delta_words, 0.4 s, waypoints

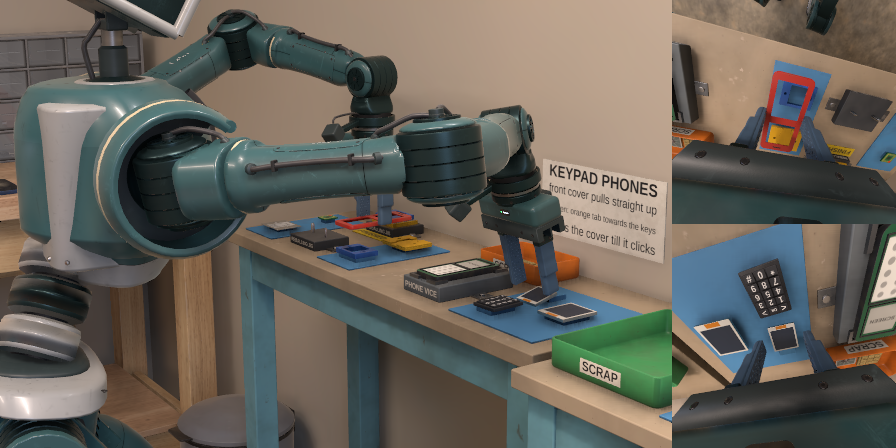R 254 406 1434, 22 97 13, -52 0 85, 53. L 51 366 1680, 0 100 0, -52 0 85, 49. Base. Camera 440, 0 22 98, 100 2 0

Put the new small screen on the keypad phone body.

R right 4 down 6 away 2 tipaway 0 close 6 L right 0 close 7
